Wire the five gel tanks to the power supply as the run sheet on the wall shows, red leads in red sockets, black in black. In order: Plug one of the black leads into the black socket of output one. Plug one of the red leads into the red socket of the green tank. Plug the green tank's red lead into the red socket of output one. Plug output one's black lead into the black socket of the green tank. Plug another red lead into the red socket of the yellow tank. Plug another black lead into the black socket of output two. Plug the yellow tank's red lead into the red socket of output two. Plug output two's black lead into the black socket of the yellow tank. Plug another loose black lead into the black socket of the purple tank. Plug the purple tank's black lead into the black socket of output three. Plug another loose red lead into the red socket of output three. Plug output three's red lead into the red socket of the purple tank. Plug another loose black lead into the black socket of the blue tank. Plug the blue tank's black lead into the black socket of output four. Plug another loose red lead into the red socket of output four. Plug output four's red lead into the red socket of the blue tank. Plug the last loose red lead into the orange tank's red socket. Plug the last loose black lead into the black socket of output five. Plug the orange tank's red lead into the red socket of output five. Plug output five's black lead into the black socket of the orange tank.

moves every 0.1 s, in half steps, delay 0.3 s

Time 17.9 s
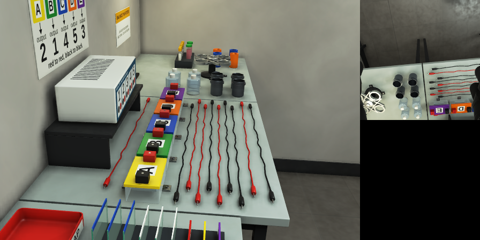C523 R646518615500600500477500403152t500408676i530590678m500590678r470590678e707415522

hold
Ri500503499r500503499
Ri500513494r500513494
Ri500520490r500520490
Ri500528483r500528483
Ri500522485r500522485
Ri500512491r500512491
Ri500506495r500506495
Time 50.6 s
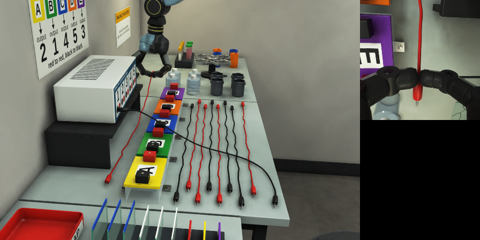C523 R475609607489599504401489510000t500487657i530626656m500508658r470626656e575483574

R550466437501540526500
R536468426499542532500
R518470415498540538500
R507474408495536544500
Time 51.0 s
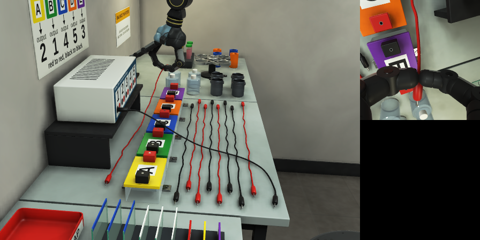C523 R487599598477597509411475537000t500487657i530626656m500508658r470626656e585459565

R497478405494532548500
R491480403492528549500
R487480401488524551500
R488484404485520552500
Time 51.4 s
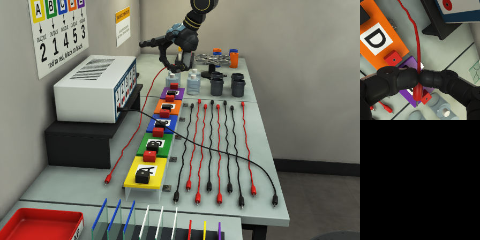C523 R490593579452586517437453561000t500487657i530626656m500508658r470626656e591443546

R492484402481518551500
R493486395476516551500e473522491
R497490393473514552500e458534484
R501496391470514550500e446546481
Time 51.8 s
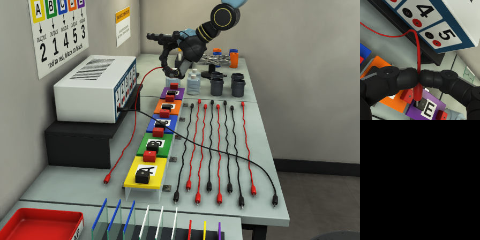C523 R487587556424562521474442577000t500487657i530626656m500508658r470626656e590440533

R502500392466512549500e437562485
R502504392463512550500e426578490
R497516397461510549500e416598473
R491530403461506549500e408612432
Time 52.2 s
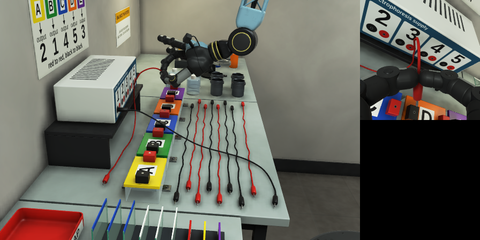C523 R487585536410539520500453588000t500487657i530626656m500508658r470626656e584446530

R485544414465504547500e410622406
R482560433472502539500e422626404
R484566460479500527500e442616414
R490556482488500516500e462584442
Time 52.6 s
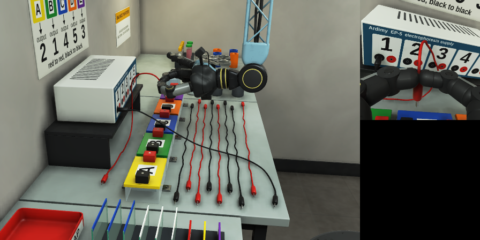C523 R487588514403511520518484597000t500487656i530626656m500508658r470626656e567463522

R494536494496500507500e480550476
R497518501e491522495
hold
R500500500500500500500
